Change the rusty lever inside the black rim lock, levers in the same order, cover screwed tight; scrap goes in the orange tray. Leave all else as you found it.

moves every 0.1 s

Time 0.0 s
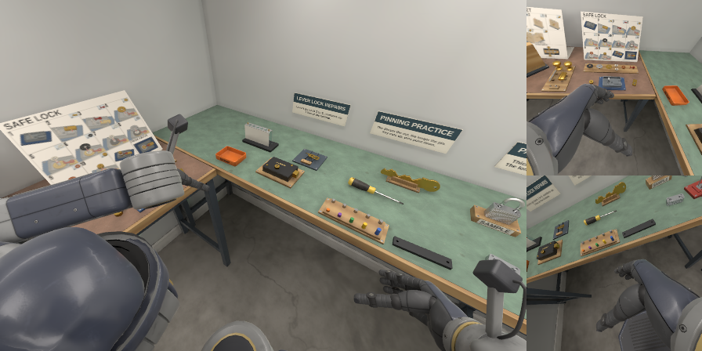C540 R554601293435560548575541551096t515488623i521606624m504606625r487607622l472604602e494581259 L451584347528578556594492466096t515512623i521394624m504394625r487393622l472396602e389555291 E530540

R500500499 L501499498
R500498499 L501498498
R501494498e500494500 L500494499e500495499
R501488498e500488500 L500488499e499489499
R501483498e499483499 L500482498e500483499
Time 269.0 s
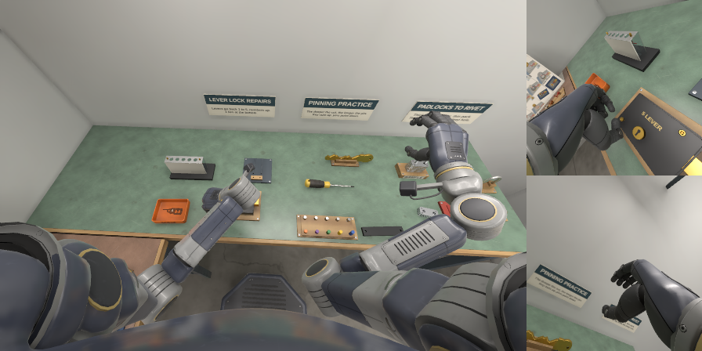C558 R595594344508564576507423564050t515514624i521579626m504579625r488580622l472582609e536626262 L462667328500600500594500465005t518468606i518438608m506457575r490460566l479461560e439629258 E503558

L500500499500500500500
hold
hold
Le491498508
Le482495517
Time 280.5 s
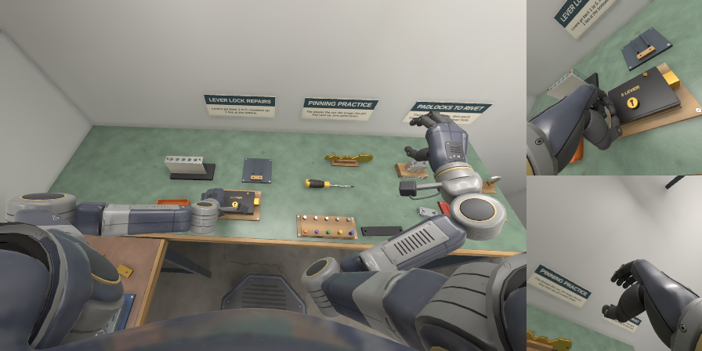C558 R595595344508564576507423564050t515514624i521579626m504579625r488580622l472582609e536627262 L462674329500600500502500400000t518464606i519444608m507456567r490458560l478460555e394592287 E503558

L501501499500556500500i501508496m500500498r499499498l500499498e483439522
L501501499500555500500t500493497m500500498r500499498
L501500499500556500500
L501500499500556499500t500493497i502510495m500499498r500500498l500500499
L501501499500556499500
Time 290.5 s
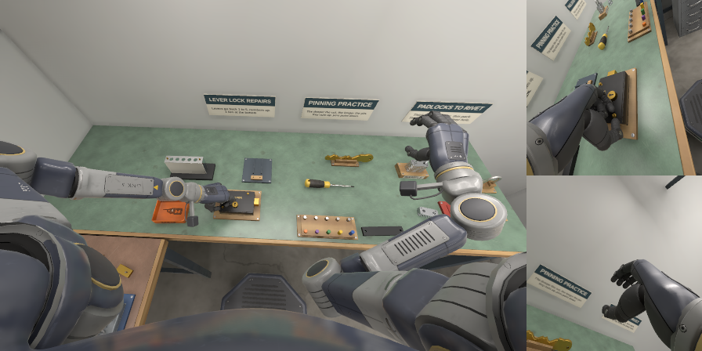C558 R595594344508564576507423564050t515514624i521579626m504579625r488580622l472582609e537627261 L462674329500600500410500455006t517468606i518438608m506457574r490460566l478461559e390566298 E503558

L501499499501492499500
L500499499500491500500e506492509
Re499499503 L500500500500491500500e503498504
L499500499500491501500e499503498
L499500498500491501500
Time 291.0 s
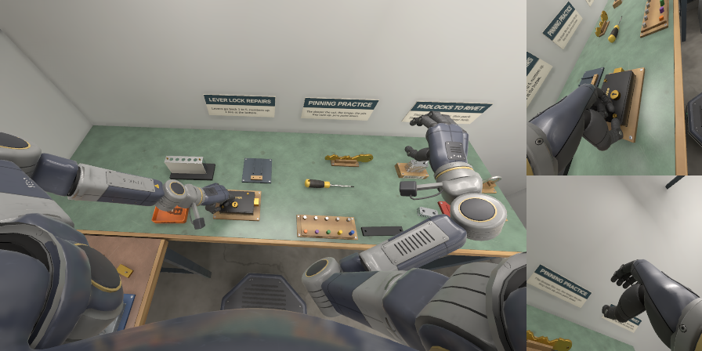C558 R595595344508564576507423564050t515514624i521579626m504579625r488580622l472582609e536627261 L462675329500600500419500441006t517468606i518438608m506457574r490460566l478461559e392564300 E503558

L500500499500481500500
L501500499500462499500e496523489
L501499498500448500500e491546472
L499499497499444501500
L499499497499444501500
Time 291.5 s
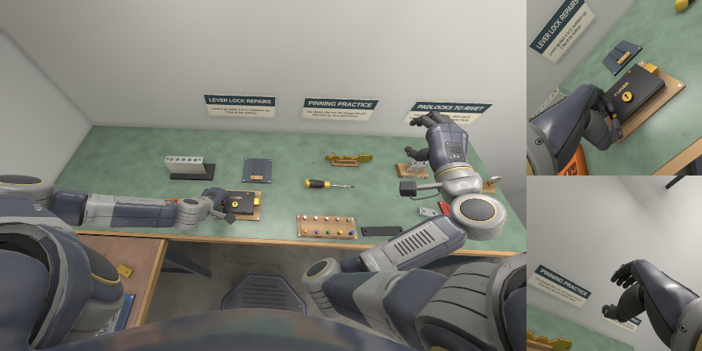C558 R595595344508564576507423564050t515514624i521579626m504579625r488580622l472582609e537627261 L462675329501600499487500401006t517468606i518438608m506457574r490460566l478461559e390581290 E503558

L500500498500444500500e525564478
L501500499501444500500
L501499500501444501500e546559483
L501499499500444501500t500496501i501505500
L501500498500445500500e555543488
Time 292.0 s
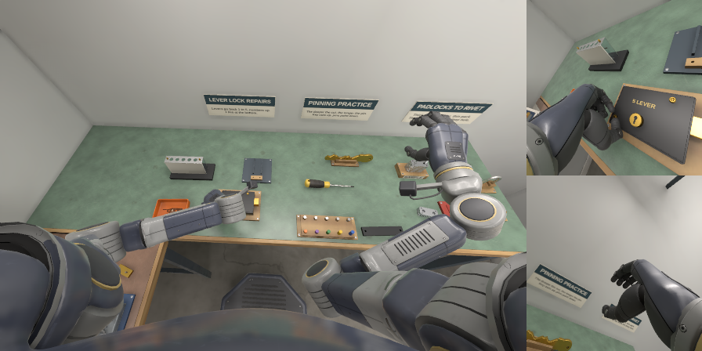C558 R595595344508564576507423564050t515514624i521579626m504579625r488580622l472582609e536627261 L462674328501600500579499439003t517466606i518440608m506457574r490460566l478461559e409613279 E503558

L501501497500456501500t500496500i501505500
L500501497500478501500i500505500
Li500501500
Lt500499500i500500499
L500500499500500500500t500500499i500504498m500500499r500500499
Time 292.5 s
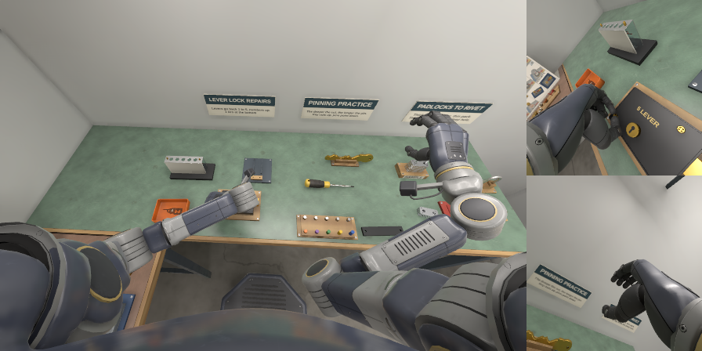C558 R595594344508564576507423564050t515514624i521579626m504579625r488580622l472582609e537627262 L462674328501600500594499465000t518463606i519443608m506457574r490460566l478461559e421620277 E503558

Lt501496497i501507497m500500497r500500497l501499498
Lt500497498i501506498
L500499500501510500500t501498499i501504498m500500497r500500497l501500497
L500499501501531500500t501497498i501505497m500500497r500500497l500500498e469483504
L500499501501548500500t501496498i501506497m500500497r500500497l500500498
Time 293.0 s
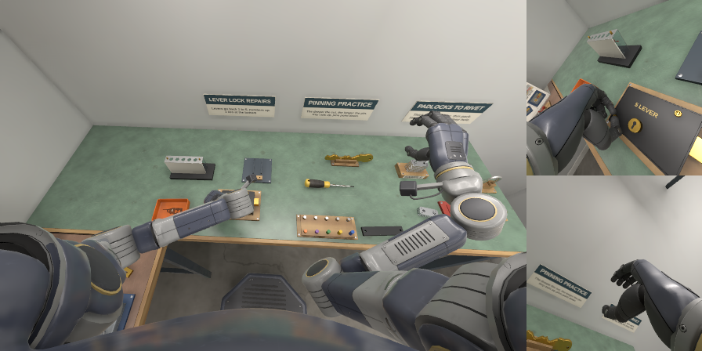C558 R595594344508564576507423564050t515514624i521579626m504579625r488580622l472582609e536627262 L462674328500600500579500439000t518464606i519444608m507456570r490460562l479460556e415617278 E503558

L500500500500555500500t500494497i501508496m500500497r500500497l500500498e447455514
L500500499500556500500t501493497m500500497r500500497l500499498
L500500499500555500500i502508496m500500497l500499498e458440519
L500501499500555500500t501492496i502509495m500500497r500499498l500499498
L500501499500556500500t500491496r500499498l500499498e478438522
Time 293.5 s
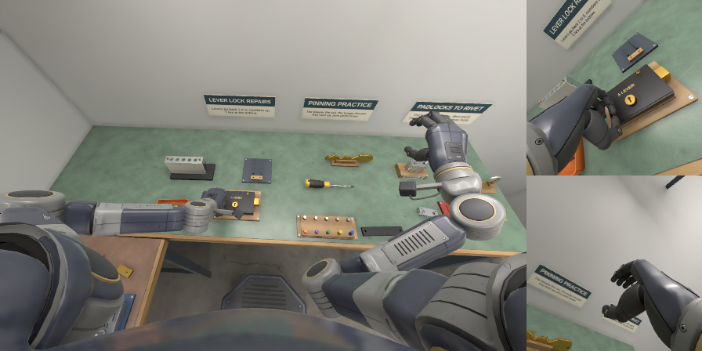C558 R595595344508564576507423564050t515514624i521579626m504579625r488580622l472582609e537627261 L462675329500600500486500401000t518464606i520445608m507456565r490459558l478459553e391589287 E503558

L501501499500556500500m500499498
L501501499500556500500
L501501499500556500500i501510495m500499499r499499499
L501501499500556500500
L501501499501556500500
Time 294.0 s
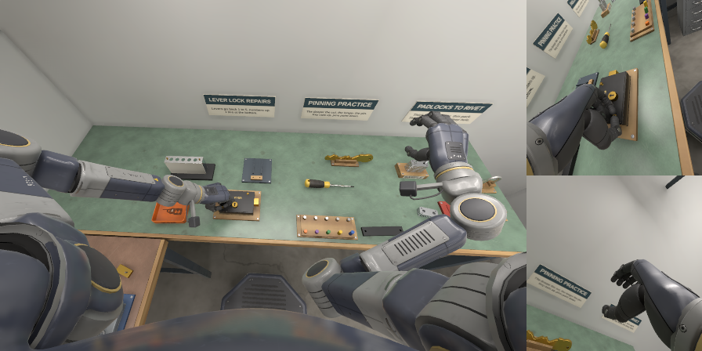C558 R595595344508564576507423564050t515514624i521579626m504579625r488580622l472582609e536627261 L462674329500600500407500464000t518463606i518444608m507455563r490458556l478458551e392563300 E503558

L501501499501556499500e519498520
L502501499500556499500e518514515
L502501499500556500500e516528509
L501501499501556500500e523529513
L501501499501556500500e533522519
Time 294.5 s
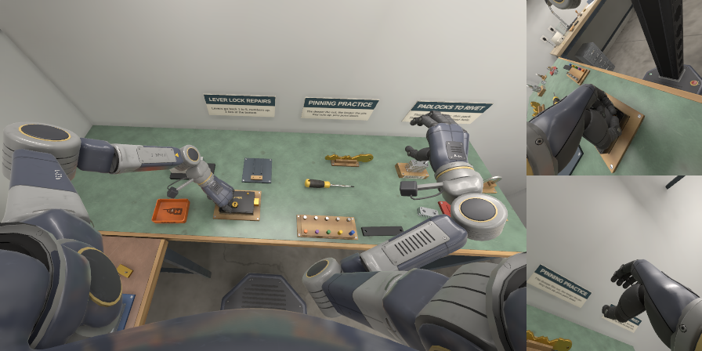C558 R595594344508564576507423564050t515514624i521579626m504579625r488580622l472582609e537627261 L463674328501600500422501563000t517463606i518444609m507455563r490458556l478458551e402570309 E503558

Re498498503 L501501498501556501500e540515523
L501501498501555500500
L501501498500555500500
L501501498500556500500e541505516
L500501498501556500500t501495497i501506497
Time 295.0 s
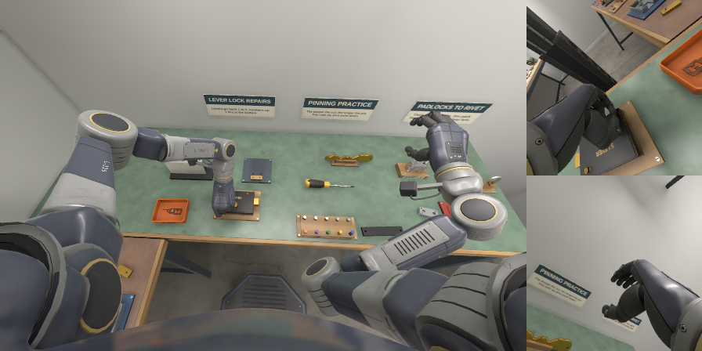C558 R595595344508564576507423564050t515514624i521579626m504579625r488580622l472582609e536626261 L462674328500600500517500599000t517464606i519445609m507455563r490458556l478458551e423573320 E503558

L500501497501556500500t500499500i500501500e529503508
L501501498500538500500t500501500i500499500
L501501499500495500500t500502500i500497500
L501501499500459499500t499504500i499495500
L501501500500445499500t500505501i499493500m500500502r500501501l500501501
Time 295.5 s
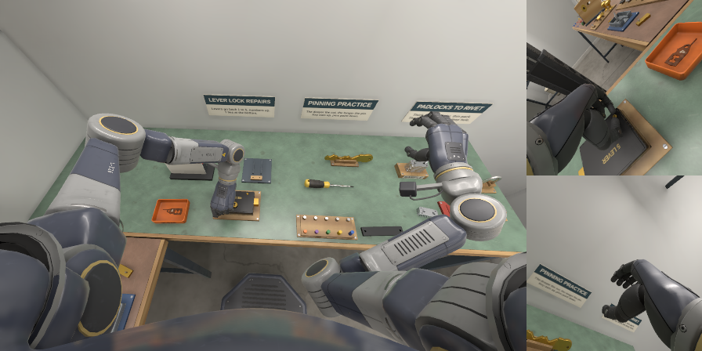C558 R595595344508564576507423564050t515514624i521579626m504579625r488580622l472582609e536626261 L462675328500600500520500598004t517467606i518441609m507455563r490458556l478458551e426575320 E503558

L500500501500443500500t500503500i499495499m500501505r500500503l500502504
L500499501500444500500t500501500m500500506r500501504l500501504
L501500500500445499500t500499500m500500506r500501507l501500502
L500500499500445500500m500500505l501502503
L499499500500444500500i500501500m500501504r500500504l501501503
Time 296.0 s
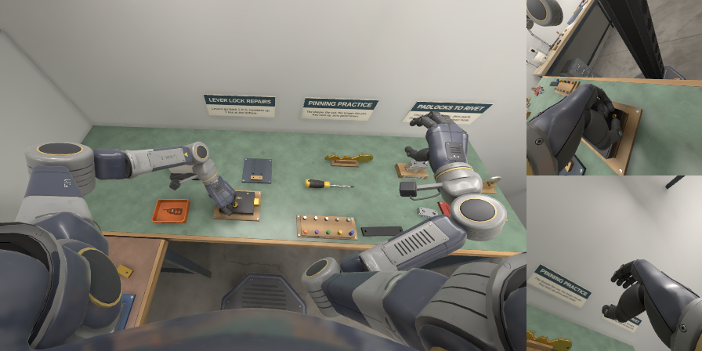C558 R595595344508564576507423564050t515514624i521579626m504579625r488580622l472582609e536626261 L463675328500600500424500565007t517468607i518437608m507456572r490460564l478461557e404579307 E503558

L499499500500444500500m500501503l501501504
L499499499500445500500r500500501l501500502
L499499499500446500500l500500501
L500499499501452499500
L501499500501469499500
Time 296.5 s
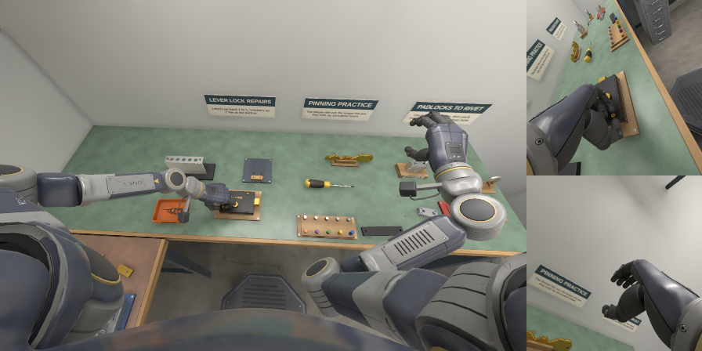C558 R595595344508564576507423564050t515514624i521579626m504579625r488580622l472582609e537626262 L462675329501600500403501476005t517468607i518439607m507457574r490460566l478461559e388575292 E503558

L501499501500484500500
L501500501500490500500i500498501
L502500500500492500500
L501500499500492501500
L501500498500491501500
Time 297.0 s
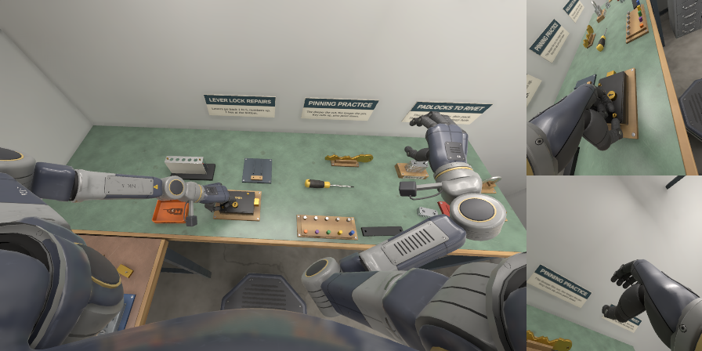C558 R595595344508564576507423564050t515514624i521579626m504579625r488580622l472582609e537626262 L462675329501600500409500458005t517468607i518438608m507457574r490460566l478461559e389568296 E503558

L501500498500491500500
L501499499500492500500
L501499500501492500500i499499500e506493509
L500500500501491500500i499500500e501501501
L499500499500491501500i500501500e498504497
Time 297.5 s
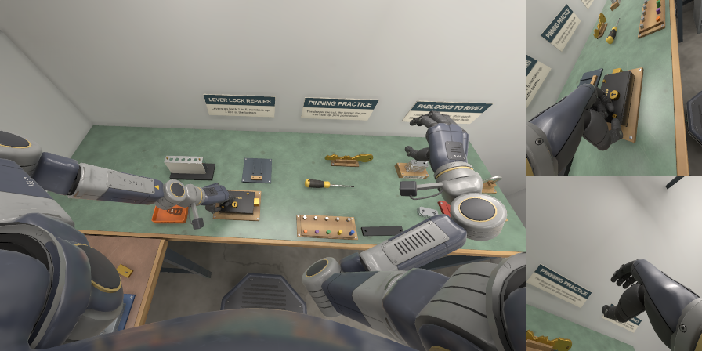C558 R595595344508564576507423564050t515514624i521579626m504579625r488580622l472582609e536627261 L462675329501600500417501443006t517468607i518437608m507457574r490460566l478461559e392564300 E503558

L499499498500490501500
L500500499500477500500
L501500499500458499500e494527485
L500500498500447500500e491549470
L499500497499445501500
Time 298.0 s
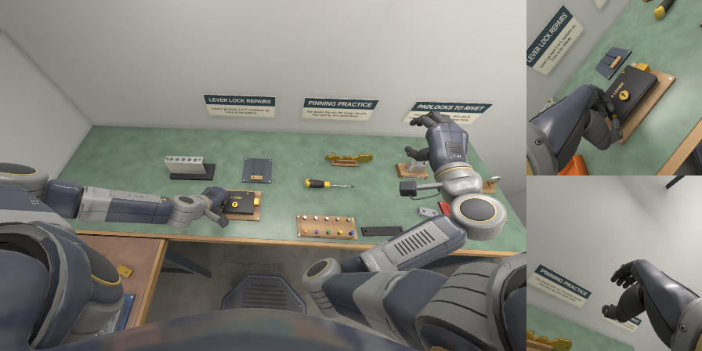C558 R595595344508564576507423564050t515514624i521579626m504579625r488580622l472582609e537627261 L462675328501600500470500405006t517468607i518438608m507457574r490460566l478461559e389576293 E503558

L499499497500444500500
L500499499500444500500e527564478
L501499500500444501500
L502500500500444501500t500499500i500502500e548558484
L501500499500444500500t500495500i501505500
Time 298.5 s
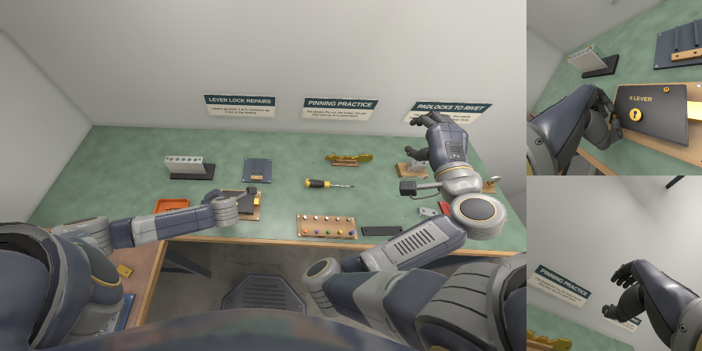C558 R595594344508564576507423564050t515514624i521579626m504579625r488580622l472582609e537627261 L462674328501600499568499426005t517467607i518439608m507457574r490460566l478461559e405608281 E503558

L501500498501445501500i501505500e555540489
L500500496500460501500i501506500
L499500497500482501500i500505500
L499500499i500500499
Lt500501499i500503498
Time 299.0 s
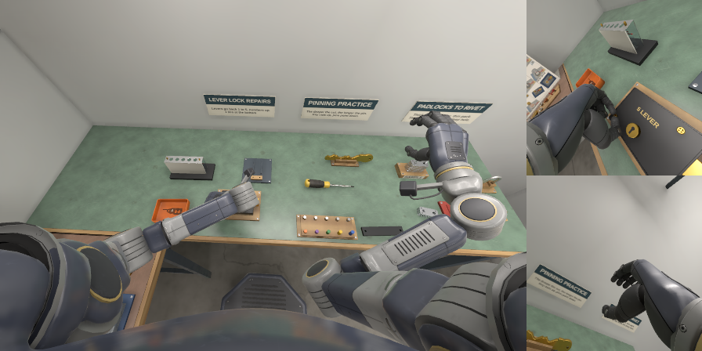C558 R595594344508564576507423564050t515514624i521579626m504579625r488580622l472582609e537627261 L462674328501600500594499465000t517464607i519444608m507457574r490460566l478461559e421620277 E503558

Lt501498497i501505497m500500498r500500498l501499498
L500500500500514500500t501499498i501504498m500500497r500500497
L500499501501536500500t500497498i501505498m500500497l501500498e465480504
L500499501501550500500m500500497r500500497l500500498
L499500499500555500500t500496498i501506497m500500497l500500498e448454515
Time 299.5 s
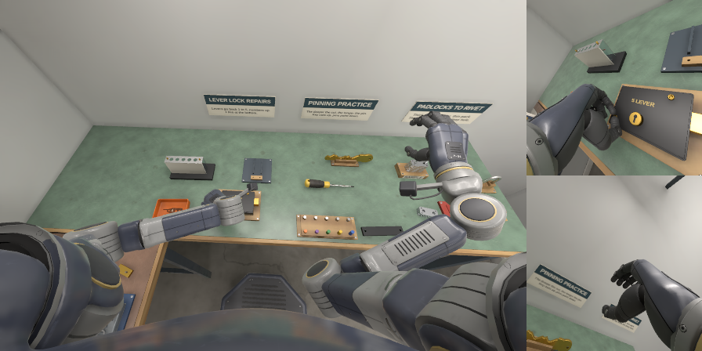C558 R595595344508564576507423564050t515514624i521579626m504579625r488580622l472582609e537627261 L462674329500600501561500421000t518464605i519445608m507457570r490460562l479461556e408612279 E503558

L500500499500556500500t500495498i501507497m500500497r500499497l500499498
L500501499500556500500t500494498m500500497l500499498e460440519
L500501499500556500500i501508496r500499498
L500501499500556500500t501493497m500499498r500499498l500499498e481437524
L500501499500555500500t501492497i502509495m500499498r500499498
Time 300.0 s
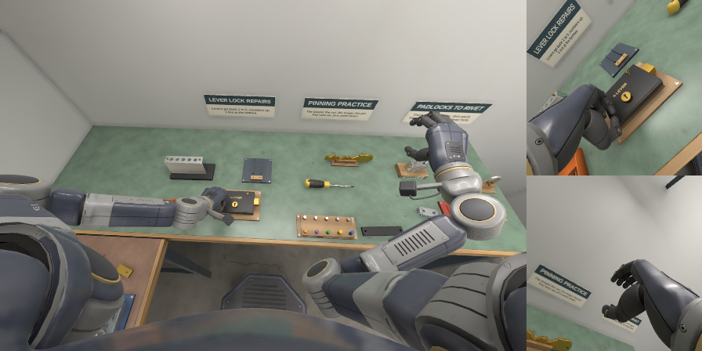C558 R595595344508564576507423564050t515514624i521579626m504579625r488580622l472582609e537627261 L462674329500600500461500408000t518464606i519445608m507456566r490458559l478459553e389580290 E503558

L501501499500556500500
L501501499500556500500t501492496i502510494m500499498r500499498l500499498
L501501499500556500500
L501501499501556500500
L501501499501556499500e520502520
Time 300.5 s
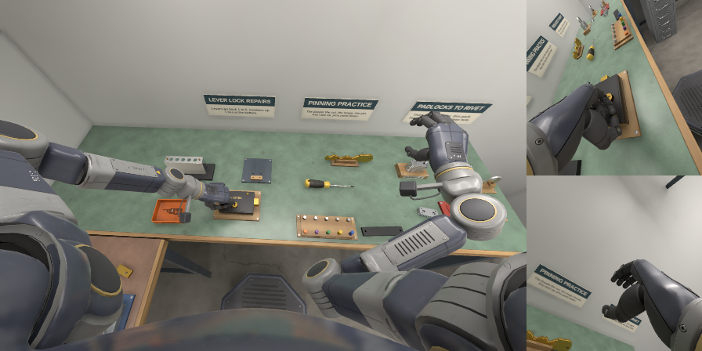C558 R595595344508564576507423564050t515514624i521579626m504579625r488580622l472582609e536627261 L462674329500600500401500488000t518463606i519444608m507455564r490457557l478458551e395562303 E503558

L502500499501556499500e517518513
Re498499504 L502501498501556500500e517530509
L501501498500556501500e526526515
L501501498500556501500e535520521
L500501498500556500500
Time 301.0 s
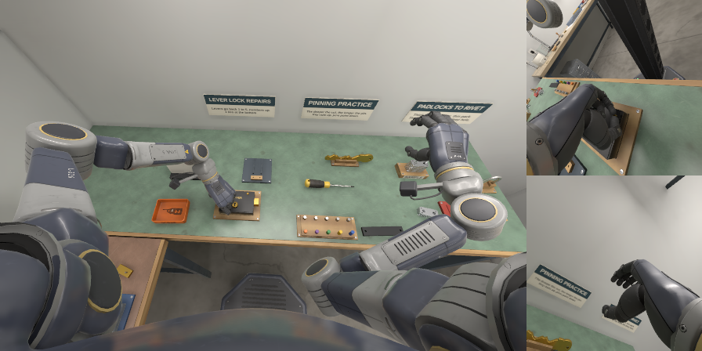C558 R595594344508564576507423564050t515514624i521579626m504579625r488580622l472582609e536626262 L463674328500600500441500580000t517464606i519445608m507455564r490457556l478458551e407572312 E503558

L500501498500556500500
L500501498501556500500e542505519
L500501498501556499500e538506514
L500501498500556499500t500496498i501505497e535502511
L500501498500556500500t499500500i500500501e529502508
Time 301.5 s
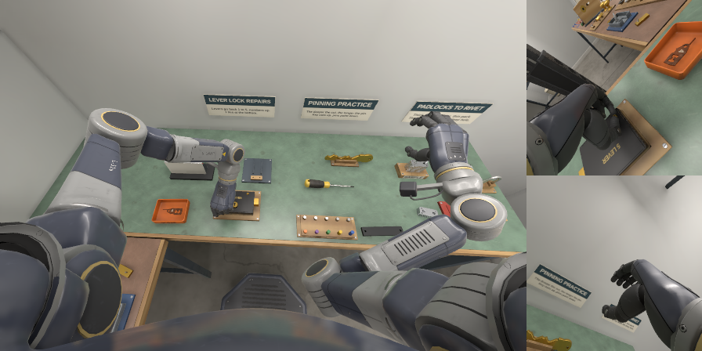C558 R595595344508564576507423564050t515514624i521579626m504579625r488580622l472582609e536626261 L462675328501600500541500591000t517464606i519445608m507455564r490457556l478458551e427573321 E503558

L500501498500530500500t500501500i500498500
L501501499500485500500t500503501i499497500
L501501500500454500500t500504501i499495500
L501500500500445500500t500504501
L501500500500444499500t500501500i499496500m500501503r500502502l500501501
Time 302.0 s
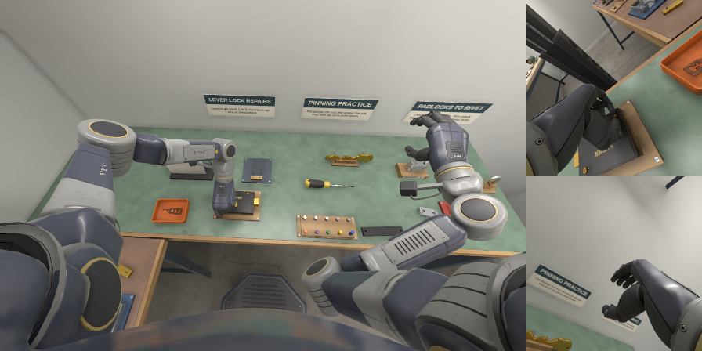C558 R595594344508564576507423564050t515514624i521579626m504579625r488580622l472582609e536626261 L463675328500600500495500600006t517468607i518440608m507455564r490458557l478458551e422577318 E503558

L500500500501444499500i499496500
L500499500500444500500i500497500r500500502l500500501
L500499500500444500500i500497500m500500501r500500501l501500501
L500500500500444500500i500499500m500500501r500500501l501500501
L499500499500445500500i500501500m500500504r500500502l501501503
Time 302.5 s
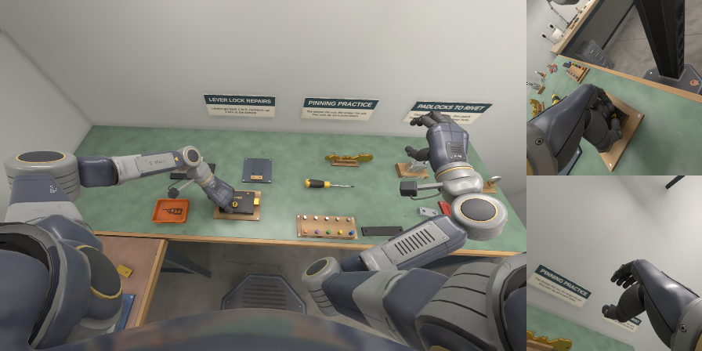C558 R595594344508564576507423564050t515514624i521579626m504579625r488580622l472582609e536626262 L463675329500600500410500544007t517468606i518437607m507456567r490459559l478459553e399579302 E503558

L499499499500446500500r500500503l500501504
L499499500501446500500l500501502
L500499500501455499500r500500502l500501501
L501499501501472499500
L502500501500486500500i499498501
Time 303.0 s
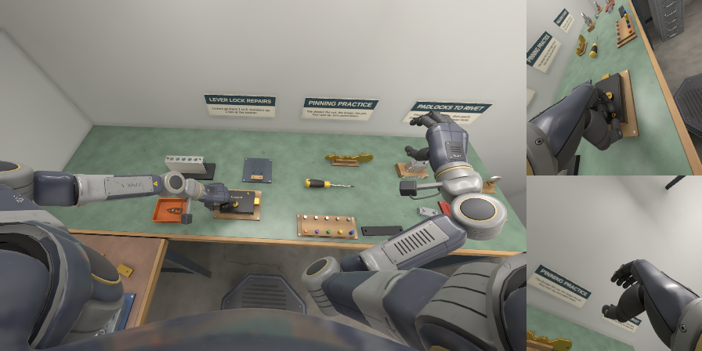C558 R595594344508564576507423564050t515514624i521579626m504579625r488580622l472582609e537626262 L462674329501600500405501470005t517468606i518439607m507456570r490459563l478460556e388573292 E503558

L501500501500491500500
L501500499500492500500
L501500498500492501500i499498501
L501500498500491501500
L501500499500491500500
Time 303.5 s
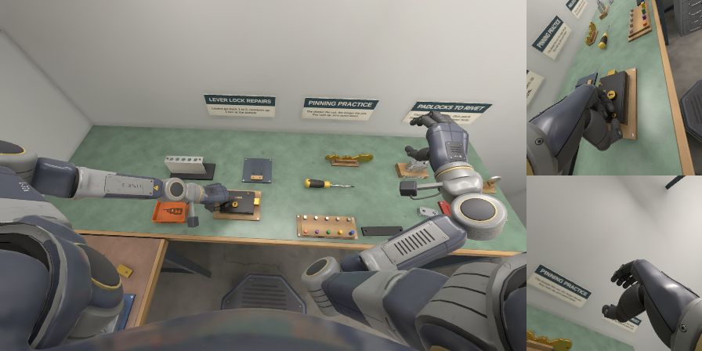C558 R595594344508564576507423564050t515514624i521579626m504579625r488580622l472582609e537626262 L462675329501600500411500454006t517468606i518438608m507456570r490459563l478461556e390566298 E503558

L502499499500492500500
L501499500500492500500e506495508
L500500500501491500500l500500501e499501499
L499500499500491500500i500501500m500501502r500501501l501500502e496504495
L499500498500490501500i500501499
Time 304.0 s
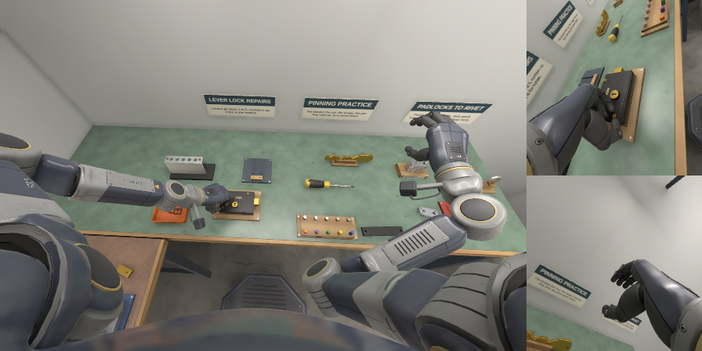C558 R595594344508564576507423564050t515514624i521579626m504579625r488580622l472582609e537627261 L462675329501600500420501440006t517468606i518437608m507457572r490460563l479461557e392564300 E503558

L500500499500475500500r500500501e498509496
L501499499500456499500r500500501e492529482
L500499498500447500500m499500501r500500502l500500501e491551468
L499500497499445501500m499500502
L499500497499444501500
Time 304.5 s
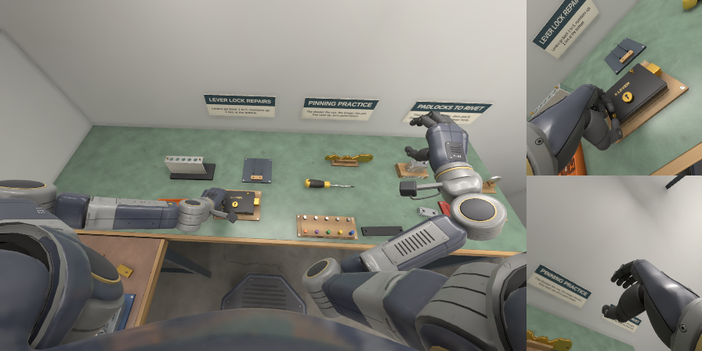C558 R595594344508564576507423564050t515514624i521579626m504579625r488580622l472582609e537627261 L462675328501600499492499400005t517468606i518438608m506457573r490460565l479461559e390583289 E503558

L500499498500443501500l500500501e529564479
L501499500501443501500
L501500500501444501500t500498500i500502500e548557484
L501500499500445500500t501496500i501505500
L501499499500446500500e555538489
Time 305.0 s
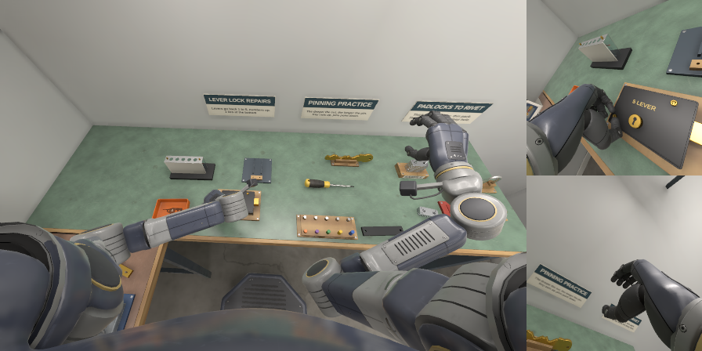C558 R595594344508564576507423564050t515514624i521579626m504579625r488580622l472582609e537627261 L462674328502600499582498443001t518465606i518441608m506457574r490460566l479461560e411614279 E503558

L500500497500462501500t500497500i500505500
L499501497500484501500i500505500
Li499500500
Lt500502499i500501499
L500500499t501499498i501503498m500499499r500500499l500500499
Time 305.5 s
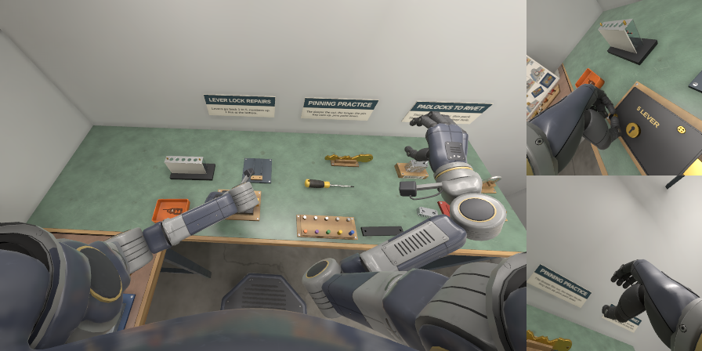C558 R595595344508564576507423564050t515514624i521579626m504579625r488580622l472582609e537627261 L462675328501600499594499465000t517464606i519443608m506457574r490460566l479461560e421620277 E503558

L500500500501516500500m500500497r500500498l500500498
L500499501501538500500t500498499i500504499r500500497l500500497e463479505
L500499501501551500500i500504499m500500497
L499500499500555500500t500497499i501505498r500499498l501499498e448453517
L499501499500555500500t500495498m500500498r500499498l501499498
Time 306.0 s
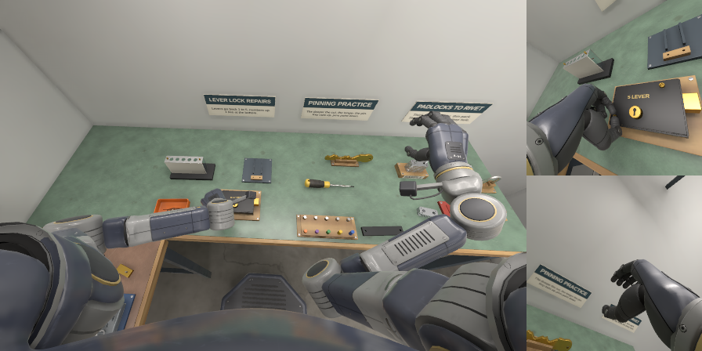C558 R595594344508564576507423564050t515514624i521579626m504579625r488580622l472582609e537627261 L462674329500600500541500409000t518464605i519445608m506457570r490459562l479460556e402606281 E503558

L500501499500555500500i501506497m500500497r500499498l500499498e461440520
L500500499500556500500t500494498r499499498l500500498
L501501499500556500500i501507496m500499498r499499498l500500498e482438524
L501501499500556500500t500494497i501508496m500499498r500499498
L501501499500556499500
